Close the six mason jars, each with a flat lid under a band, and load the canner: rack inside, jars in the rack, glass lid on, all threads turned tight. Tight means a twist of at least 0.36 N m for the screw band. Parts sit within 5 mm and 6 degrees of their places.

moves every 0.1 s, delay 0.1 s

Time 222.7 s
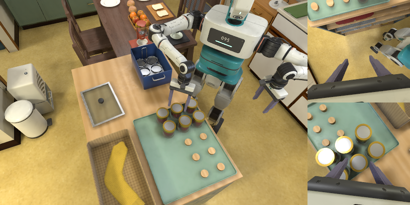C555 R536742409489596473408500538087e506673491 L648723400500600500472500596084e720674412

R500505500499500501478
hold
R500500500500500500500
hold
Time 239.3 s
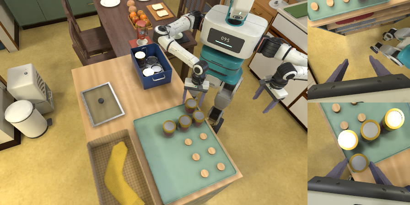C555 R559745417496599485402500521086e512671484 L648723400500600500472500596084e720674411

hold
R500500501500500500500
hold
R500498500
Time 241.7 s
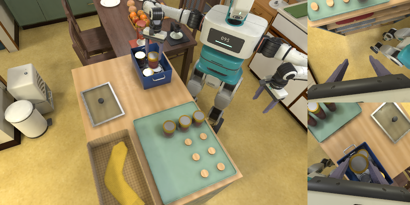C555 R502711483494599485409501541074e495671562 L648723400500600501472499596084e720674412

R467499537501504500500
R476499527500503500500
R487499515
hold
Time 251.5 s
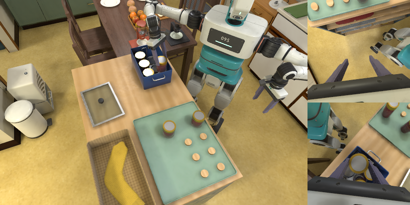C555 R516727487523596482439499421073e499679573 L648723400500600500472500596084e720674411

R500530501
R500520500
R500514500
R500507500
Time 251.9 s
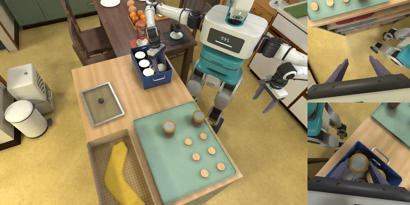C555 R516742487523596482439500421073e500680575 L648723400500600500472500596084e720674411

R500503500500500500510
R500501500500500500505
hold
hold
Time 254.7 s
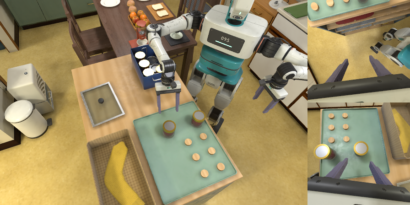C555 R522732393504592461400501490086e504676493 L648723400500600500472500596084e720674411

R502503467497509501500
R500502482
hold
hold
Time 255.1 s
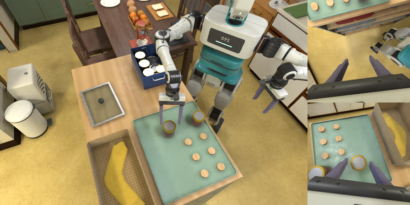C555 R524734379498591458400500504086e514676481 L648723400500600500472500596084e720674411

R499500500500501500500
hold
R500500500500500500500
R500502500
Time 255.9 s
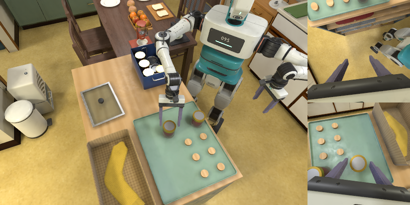C555 R523739378498591458400500505086e514679481 L648723400500600500472500596084e720674411

R500514500
R500505500500500500478
hold
hold
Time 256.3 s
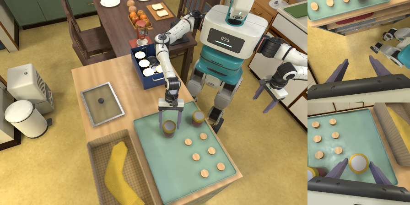C555 R523745378498591458400500505086e514682481 L648723400500600500472500596084e720674411

R500500500
hold
hold
R500498500
R500486500
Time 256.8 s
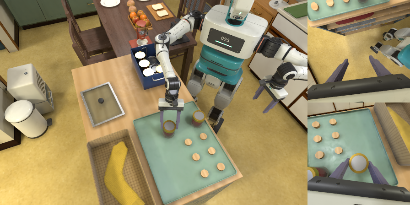C555 R523745378498591458400500505073e514682481 L648723400500600500472500596084e720674411

R500470500
R501451500
R501441503
R499442511499498500500
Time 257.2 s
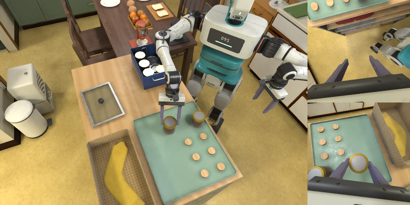C555 R523734378498591458400500505073e514677481 L648723400500600500472500596084e720674411

R496452522499496500500
R493466538499494500500
R492478551500492500500
R490489559500491500500
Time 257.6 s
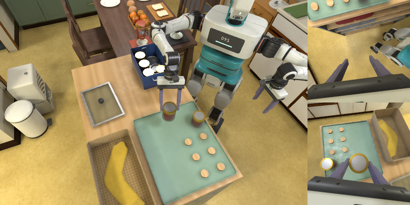C555 R521712391501590457400500498073e508667489 L648723400500600501472499596084e720674411

R490496563501490499500e470502556
R491500565501489499500e475504558
R491500565501489500500
R491500565501490500500
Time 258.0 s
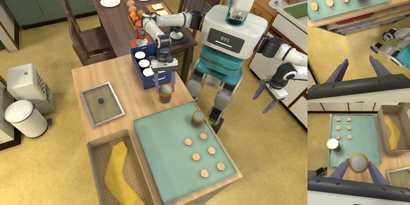C555 R517710418507590458402500482073e495668514 L648723400500600501472499596084e720674412

R490500565501490499500
R490500565501490499500
R490500565500490500500
R491500565500489500500
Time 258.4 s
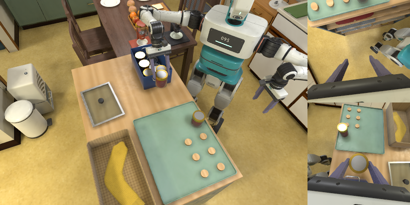C555 R513710443513590459405500470073e491672541 L648723400500600501472499596084e720674412

R491500565501489500500
R491500564501490500500
R490500564501490500500
R490500565501489500500
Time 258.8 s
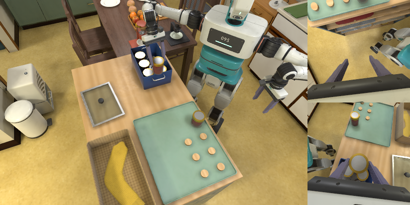C555 R509711475519591462411499454073e497677567 L648723400500600501472499596084e720674412

R491500565500489499500
R491500565500490499500e531510543
R490500565501490500500e531512534
R490500564501490500500e529512528
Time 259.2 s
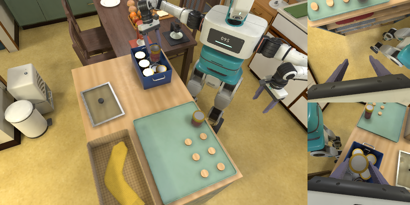C555 R505711503525590465420499441073e510681588 L648723400500600500472500596084e720675411

R491500560501490500500e528505525
R493500550500492500500e525496520
R495500537501494499500e519490516
R497499519
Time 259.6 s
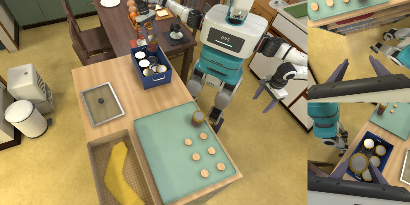C555 R501711525529590468427499431073e523683600 L648723400500600500472500596084e720674412

R499499506
hold
hold
R500506500499500500500e504496503
R500514499e510490506
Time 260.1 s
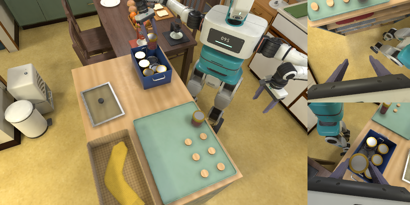C555 R501711530530591470429500429073e525681601 L648723400500600500472500596084e720674411

R500523500e509494506
R500530500
R500543500
R500551501
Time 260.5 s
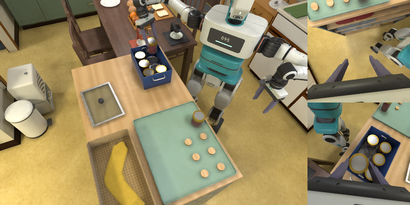C555 R501721529530590469429500429073e529679604 L648723400500600500472500596084e720674412

R500543501
R500530501
R500520501
R500514500e499504500
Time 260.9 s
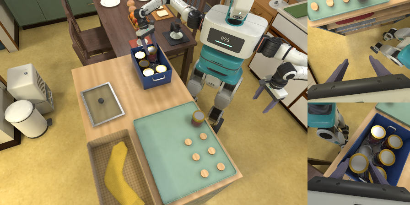C555 R501740529530590469429500429073e531678605 L648723400500600500472500596084e720674412

R500507500
R500504500500500500510
R500502501500500501505
hold
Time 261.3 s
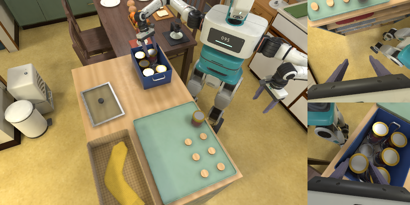C555 R501744529530591470429500430073e531679605 L648723400500600500472500596084e720674412

hold
R500499502
R500487502
R500472501
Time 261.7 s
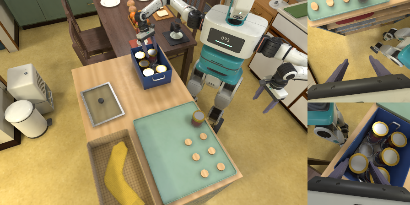C555 R501744529529591470429500430078e531679605 L648723400500600500472500596084e720674412

R502464496
R505462489
R510471473
R515482457501499500508e471503482
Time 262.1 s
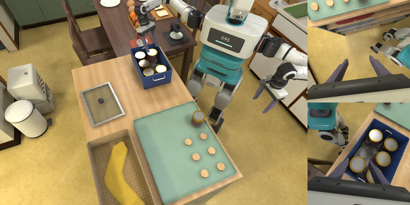C555 R501730527529591470429499430078e530678605 L648723400500600500472500596084e720674412

R520493446
R523500440501499501500
R525503439501499501500
R525504439501500501500
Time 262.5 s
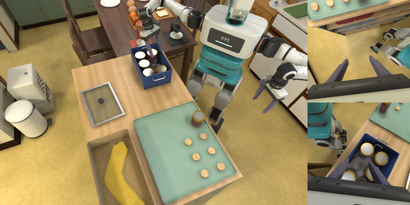C555 R509726505528592472430500429078e515679593 L648723400500600500472500596084e720674411

R526505440500500501500
R527505440500500501500
R528504440500500501500
R528504440500499501500e477503430
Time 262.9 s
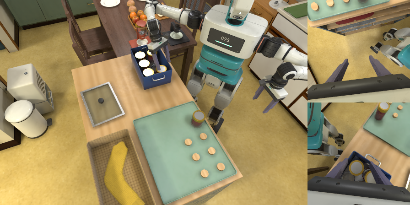C555 R521728479527593475430500428086e498680570 L648723400500600500472500596084e720674411

R529504440500499501500e484500428
R529504440500500502500e493499428
R530505441500500502500e500500429
R531505442500500501500e507500431
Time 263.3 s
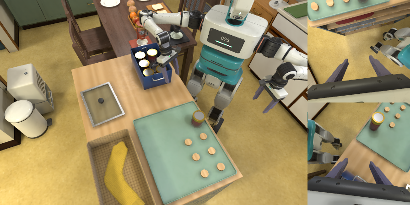C555 R533729453525594477431500427086e491680538 L648723400500600500472500596084e720674411

R531505442500500501500e514499434
R531505442500500502500e520496437
R532505442500500502500e526497439
R533504443500500501500
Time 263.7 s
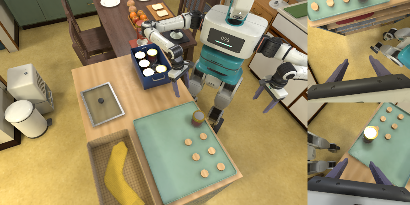C555 R547731428524595478432501427086e496679508 L648723400500600500472500596084e720674411

R534505444500499501500
R532505447500499502500
R527504457
R519503469
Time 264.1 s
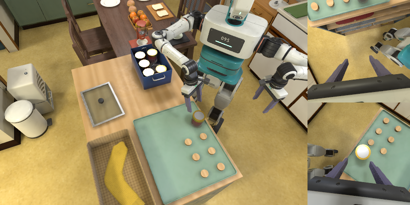C555 R561733406523595480433501426086e513679483 L648723400500600500472500596084e720674411

R508502483499501501500
R501501494
hold
hold
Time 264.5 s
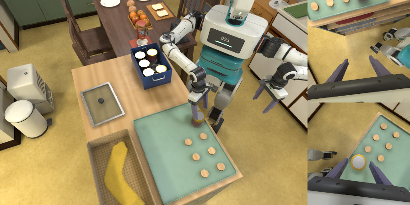C555 R568734395521596481432500427086e521678475 L648723400500600500472500596084e720674411

hold
R499512499
R499523499
R500526500
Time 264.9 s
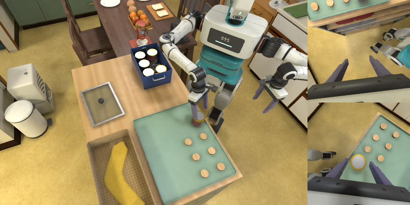C555 R567734395521596480432500427086e521679476 L648723400500600500472500596084e720674411

R500522500
R500513500
R500505500500500500478
hold
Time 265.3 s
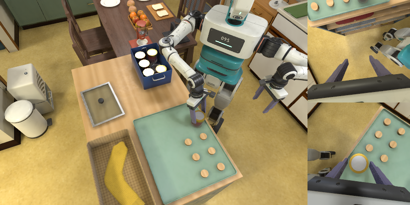C555 R567745395521596480432500427086e520684476 L648723400500600500472500596084e720674411

hold
hold
hold
hold
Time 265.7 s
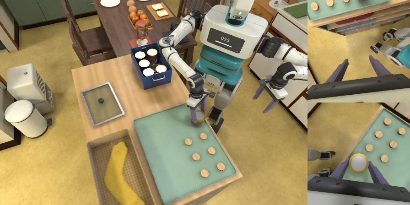C555 R567745395521596480432500427074e520684476 L648723400500600500472500596084e720674411

R500497500
R500486500
R500469500
R500451500
R499440503
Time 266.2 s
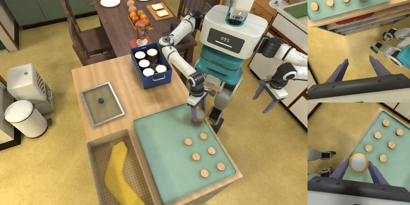C555 R567739395521596480432500427073e520681476 L648723400500600500472500596084e720674411

R495442511499499500500
R489452522499498500500
R480467536500497499500
R474479548500496499500
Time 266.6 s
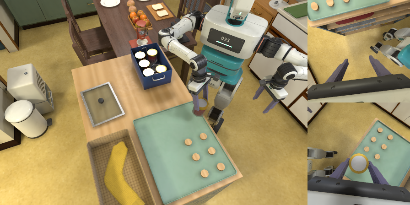C555 R565716400521596480433499426073e518669479 L648723400500600500472500596084e720674411

R471490555500496500500
R470497558501495500500
R469500559501495500500
R469500559501495500500
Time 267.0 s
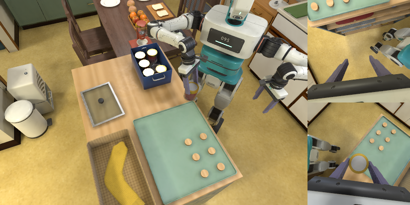C555 R553710423522595481438499422073e502670497 L648723400500600501472499596084e720674412

R469500560501495500500
R469500560501495499500e483506561
R469500559502495499500e488505563
R469500559501496500500
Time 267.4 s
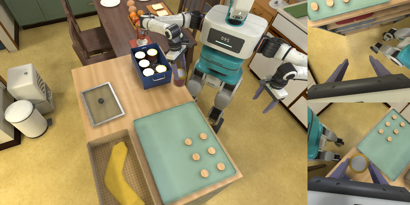C555 R539711449524595482444499417073e492673523 L648723400500600501472499596084e720674412

R469500559501496500500
R469500559501495500500
R469500559501495500500
R469500559501495500500
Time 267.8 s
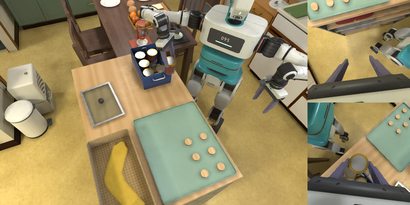C555 R526711474525595484449499414073e492676551 L648723400500600501472499596084e720674412

R469500559501495500500
R471500556501496500500
R476499546501497500500
R483499533501497500500
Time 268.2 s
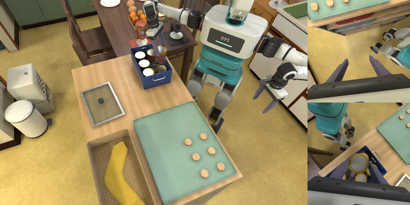C555 R513711499526596486455499410073e501678577 L648723400500600501472499596084e720674412

R491500518
hold
R499499500
hold
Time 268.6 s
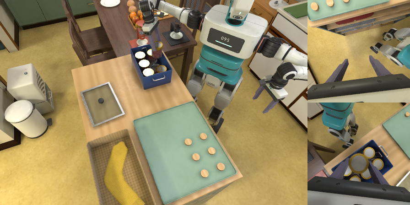C555 R508711509526596488458500409073e506678583 L648723400500600500472500596084e720674412

hold
R500506500
R500514500
R500523500
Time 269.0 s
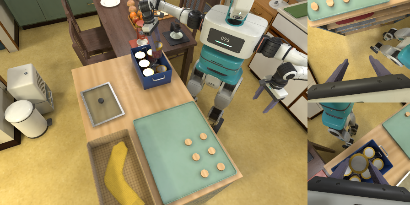C555 R508712508526596488458500409073e506678584 L648723400500600500472500596084e720674411

R500531500e506503511
R500543500e508503511
R500550500
R501543501
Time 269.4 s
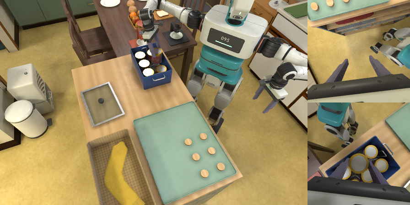C555 R508727508526596487458500409073e509679587 L648723400500600500472500596084e720674411

R500530501
R500520500
R500514500
R500507500
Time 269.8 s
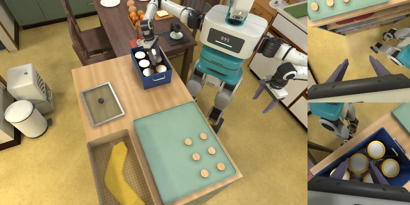C555 R508742508527596488458500409073e511678589 L648723400500600500472500596084e720674411

R500503500500500500510
R500501500500500500505
hold
hold
